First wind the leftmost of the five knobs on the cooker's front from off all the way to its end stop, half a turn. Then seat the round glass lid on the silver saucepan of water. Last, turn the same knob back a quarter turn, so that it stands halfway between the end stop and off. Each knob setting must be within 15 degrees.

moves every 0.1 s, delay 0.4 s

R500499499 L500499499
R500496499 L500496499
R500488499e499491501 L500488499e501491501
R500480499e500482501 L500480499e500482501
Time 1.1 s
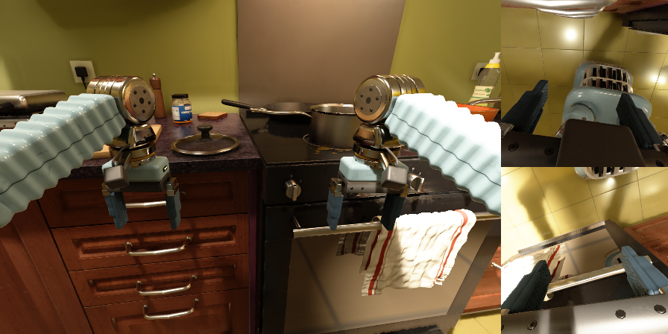C523 R556566341500600500400500501094e575542272 L454566343500600500600500498094e433542274

R500476499e500477500 L500476499e500477500
R500479500e500478500 L500479499e500478500
R500485500e500483500 L500484500e500483500
R500493499
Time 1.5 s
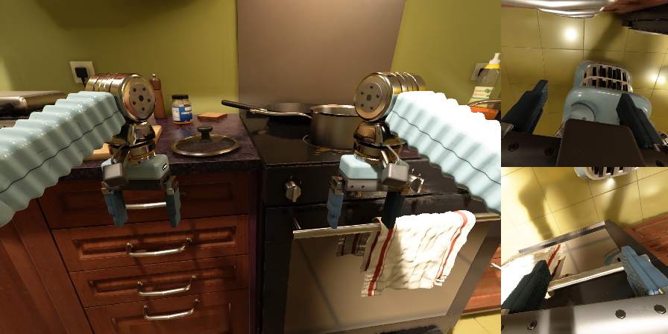C523 R556565341500600500400500502094e575543272 L454566343500600500600500498094e433543274

L500498499
hold
hold
hold
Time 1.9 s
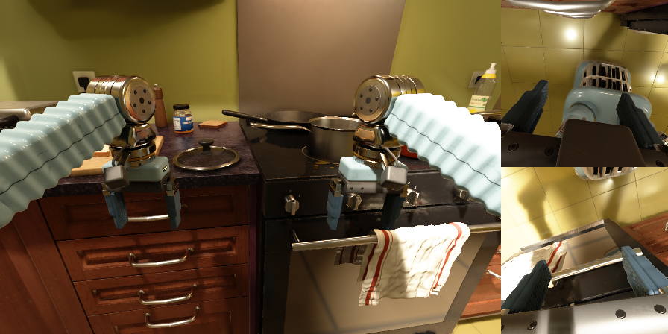C523 R556567341500600500400500502094e575542272 L454566343500600500600500498094e433542274

R499499500502499501460
R497499501504497503460
R495500501507494506460
R493500502510492508463
R492500503513492510500
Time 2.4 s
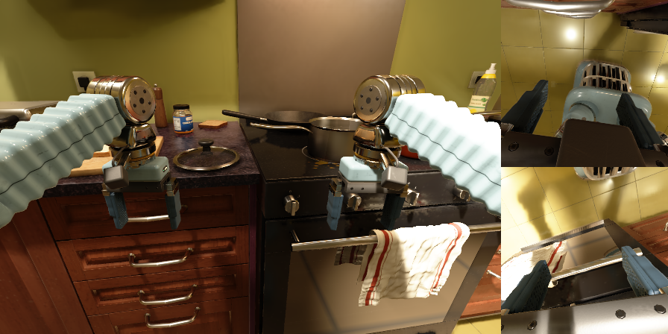C523 R556566341500600500400500502094e575542271 L454566343500600500600500498094e433542274

R491500503514492511500
R491500503514492511500
R491499503514492511500
R490499503515493511500
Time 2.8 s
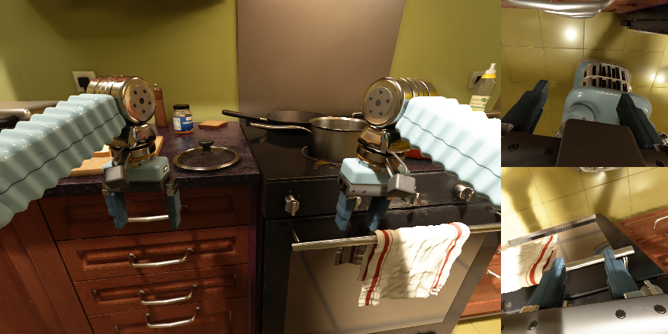C523 R554567342493599508400493494042e577541266 L454566343500600500600500498094e433542273

R490499503515494511500
R491499503515495510500
R490499504515495510500
R490499503516496510500
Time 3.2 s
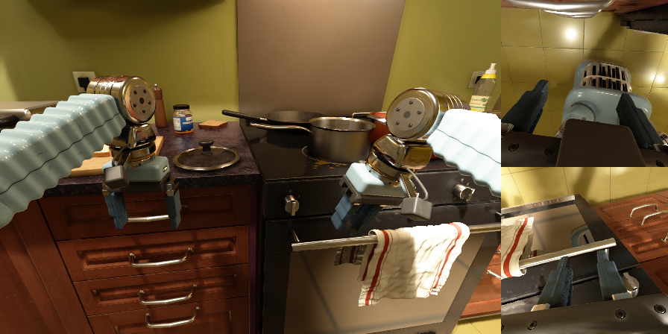C523 R550568344476594525404481480034e581541256 L454566343500600500600500498094e433542274

R490499503516497510500
R490498503516498510500
R490498503517499510500
R490498503517501510500
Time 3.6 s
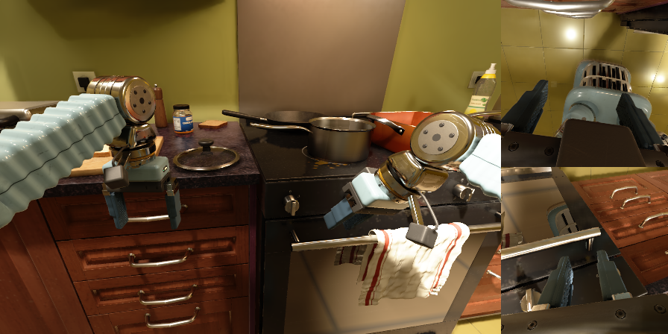C523 R546568345460582542409473467034e584542245 L454566343500600500600500498094e433542274

R491498503517502509500
R491499504517503508500
R491499503517505506500
R491499503517507505500
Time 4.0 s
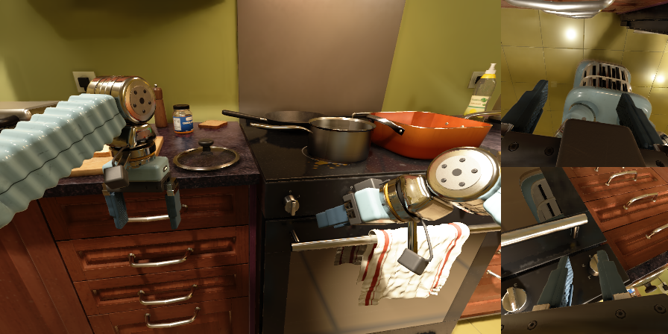C523 R542568347448564557415469458034e587544236 L454566343500600500600500498094e433542274

R491499503517508504500
R492499504517509502500
R492499503516511501500
R492499503515512499500
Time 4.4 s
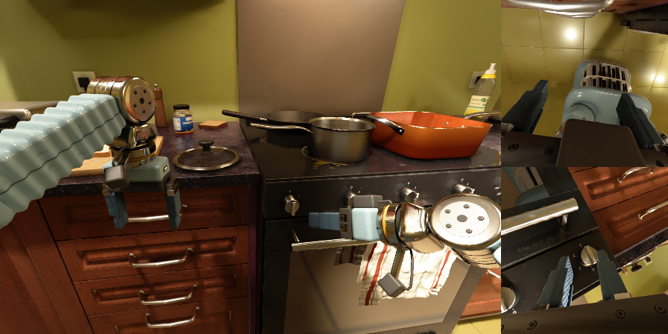C523 R538568349445542572416470454034e591547229 L454566343500600500600500498094e433542274

R493499502514513497500
R493500503513513495500
R494501502511514494500
R494501502510514493500e482490512
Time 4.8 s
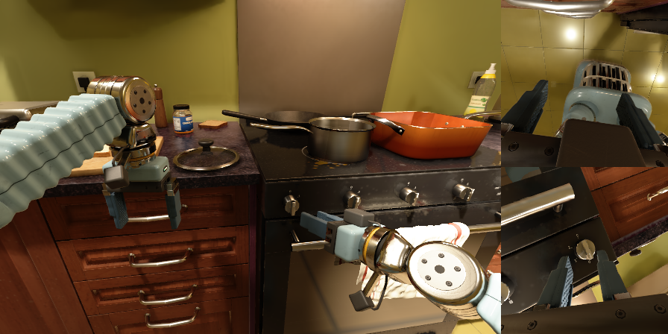C523 R534569351454521586412478459034e593549227 L454566343500600500600500498094e433542274

R495501502508513493500
R497500501506510494500
R498499500504507496500
hold
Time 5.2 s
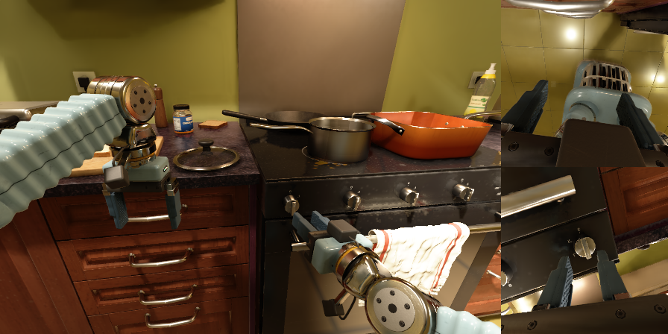C523 R531569352472507596404490473034e585545228 L454566343500600500600500498094e433542274

hold
hold
hold
hold
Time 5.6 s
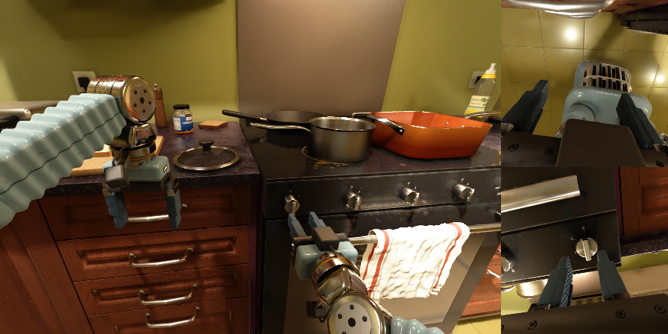C523 R530570353487500599401500487034e582543233 L454566343500600500600500498094e433542274

R500498499
R500497498
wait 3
R499499504500500500492
R497499508
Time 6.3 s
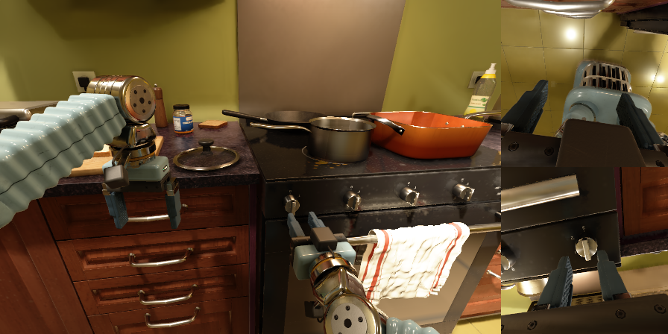C523 R530570353488500599401500488034e581542234 L454566343500600500600500498094e433542274

R496499515500499500500
R495499519
R496500519500499500500
R497499516
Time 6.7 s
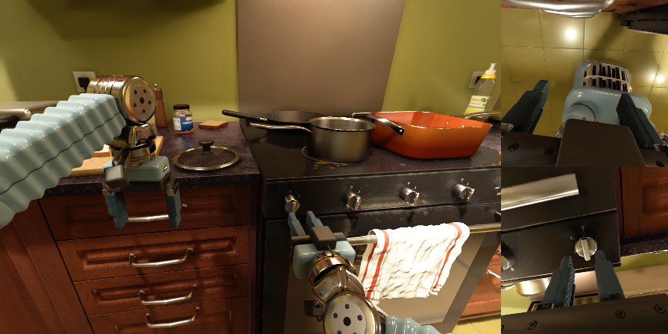C523 R530570354488500599401500488026e581542234 L454566343500600500600500498094e433542274

R498498510
R499498506
hold
hold
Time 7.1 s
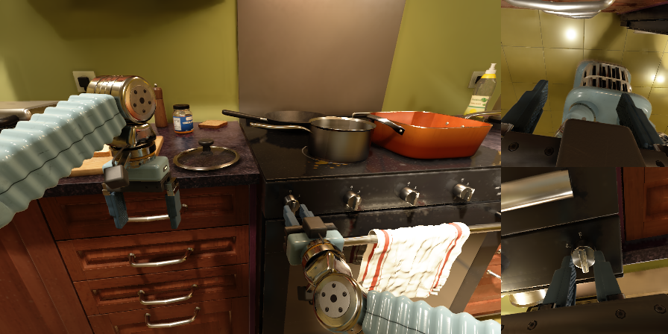C523 R528570361486500599401500486026e581541242 L454566343500600500600500498094e433542274

hold
R500499499500500500474
hold
hold
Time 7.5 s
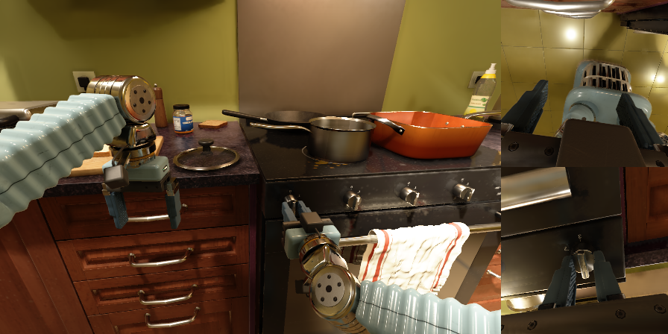C523 R527570364486500599401500486026e580541246 L454566343500600500600500498094e433542274

hold
hold
hold
R499498499500499504500
R499498499499499512500
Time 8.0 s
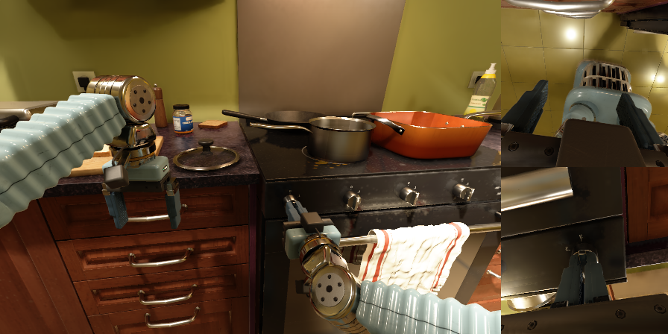C523 R528570364487500599401500487009e580541246 L454566343500600500600500498094e433542274

R499498499497499525500
R499498499495499539500
R499498499493499548500
R498498499493499552500
R498498499493499552500
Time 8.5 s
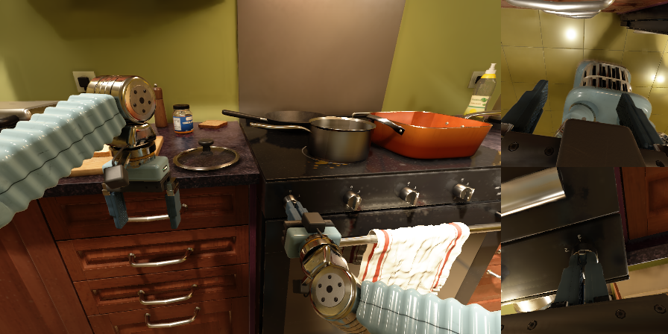C523 R528570364486500599402488487009e580541246 L454566343500600500600500498094e433542274

R498498499493499553500
R498498499493499553500
R498498499493499553500
R498498499493499553500
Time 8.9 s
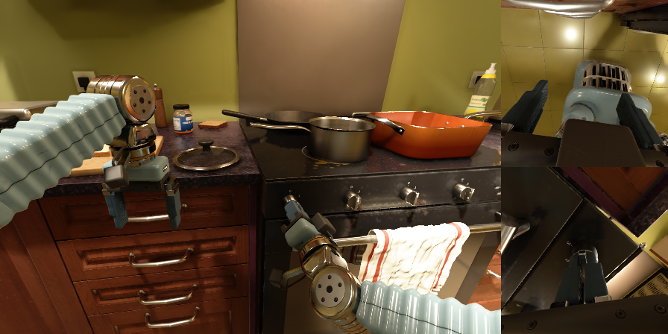C523 R528570364487500599431429490009e581541246 L454566343500600500600500498094e433542274

R498498499493499553500
R498498499493499553500
R498498499493499552500
R498498499493499553500
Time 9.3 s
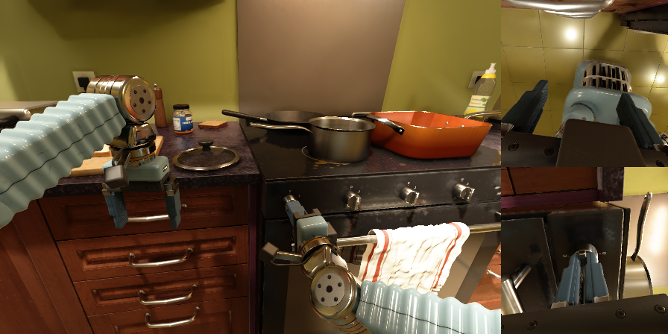C523 R528570364487500599498400500009e582541247 L454566343500600500600500498094e433542274

R498498499493499553500
R498498499493499550500
R498498499494500545500
R499498499495500536500
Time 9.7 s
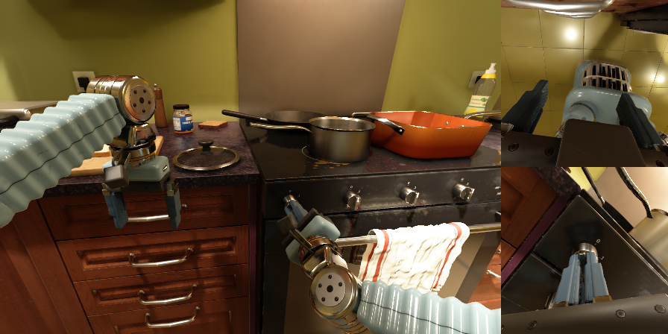C523 R527570364486500599566426509009e582541247 L454566343500600500600500498094e433542274

R499498499497499524500
R499498499498499512500
hold
hold
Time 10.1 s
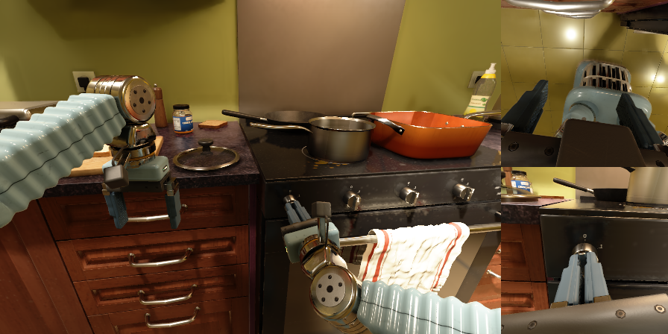C523 R527570364487500599598484513009e582541248 L454566343500600500600500498094e433542274

R499498499500500501523
hold
R499498499
hold
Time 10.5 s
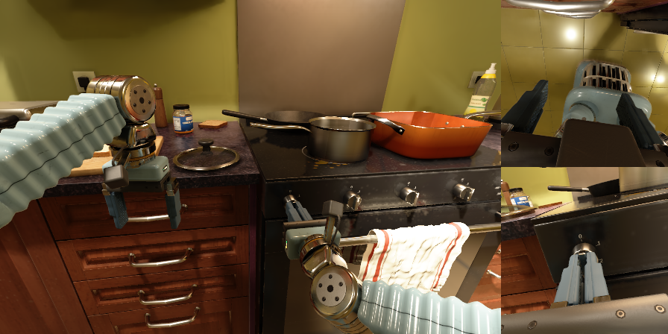C523 R528570364486500599599500514009e583541247 L454566343500600500600500498094e433542274

R500498499
R501498495
R501496491
R497491487500498499500
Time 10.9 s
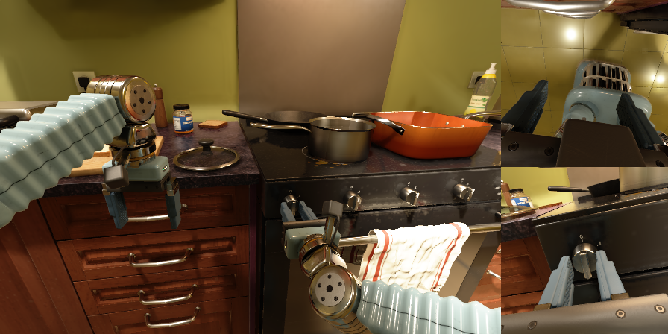C523 R527570364487500599599501513032e583541248 L454566343500600500600500498094e433542274

R490485485499497499534
R481475487497495499500
R472468491496494499500
R466462495495493499500
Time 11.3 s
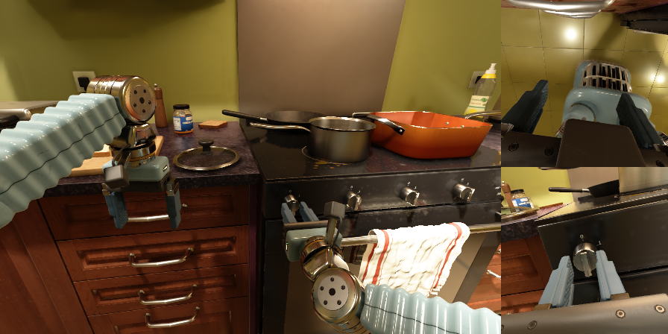C523 R527569361486500599599501514032e583542246 L454566343500600500600500498094e433542274

R462461498495492499500
R462463504495491499500
R462467510496491498500
R464473520496491498500
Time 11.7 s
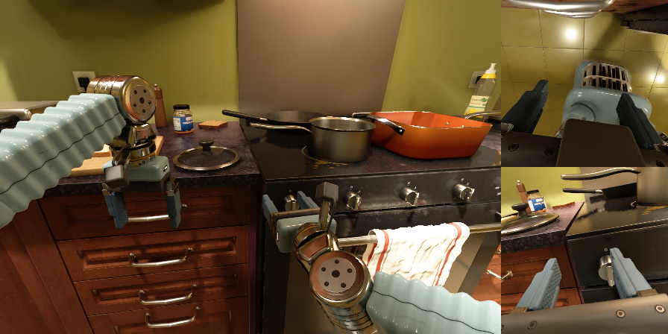C523 R518559357479504598598500521066e584542242 L454566343500600500600500498094e433542274

R464478528497492499500
R465483535497492499500
R466486537498492499500
R468487537498493499500
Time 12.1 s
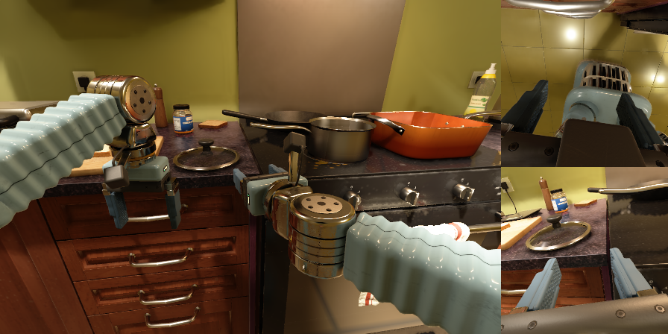C523 R503545360468512594595500532066e581541248 L454566343500600500600500498094e433542274

R472488532498494499500
R480491524499495499500
R488494515
R495496507500499500500
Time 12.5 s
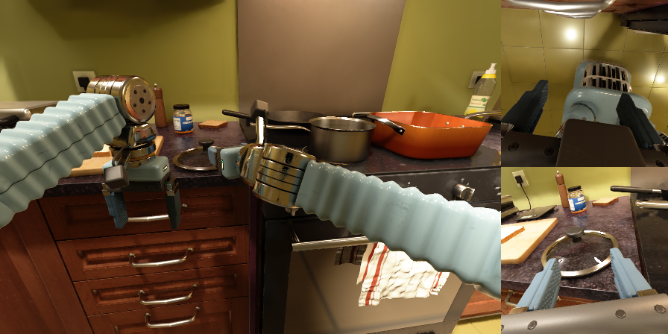C523 R489539375458517589591500543066e572540266 L454566343500600500600500498094e433542274

R498498501500499500500
hold
R501499499
hold
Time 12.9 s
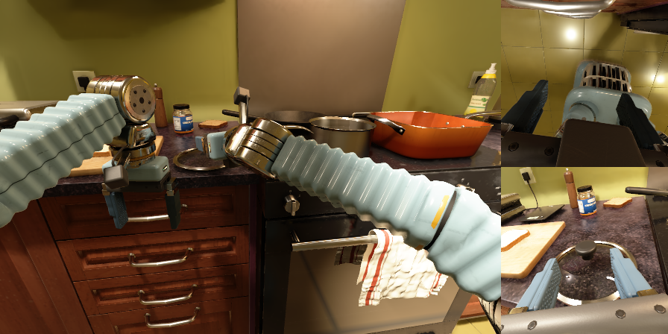C523 R481536384453519586588500548066e565542279 L454566343500600500600500498094e433542273

hold
hold
R502499499
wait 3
R498499503
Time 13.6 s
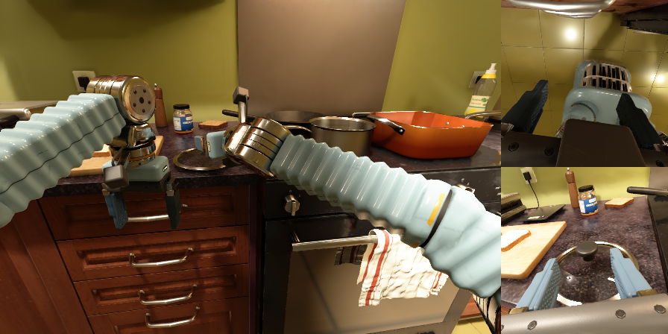C523 R481536384453519586588500548066e565542280 L454566343500600500600500498094e433542274

R496500508
R492503515
R489506520
R487507523
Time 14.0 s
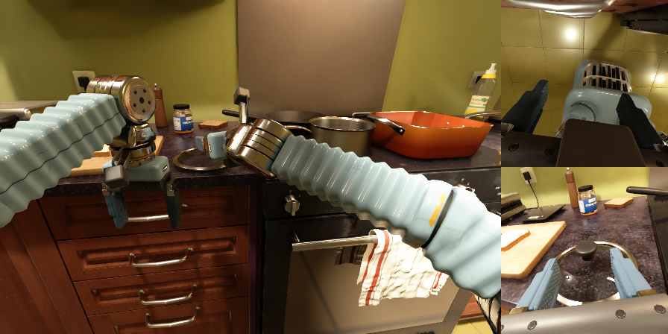C523 R481536384453519586588500548066e565542279 L454566343500600500600500498094e433542274

R487506524
R489504521
R491503516
R494500509
